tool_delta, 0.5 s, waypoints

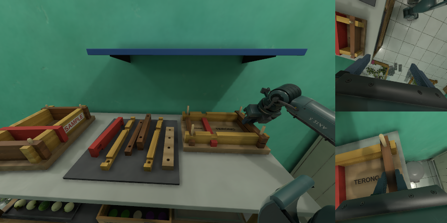R 387 310 478, 2 85 53, 100 0 -4, 23. L -534 83 86, 1 100 0, 6 0 -100, 110. Base. Camera 1239, 0 47 88, 100 0 0

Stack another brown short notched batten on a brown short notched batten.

R496500504500500500477 L500500500 B500500500
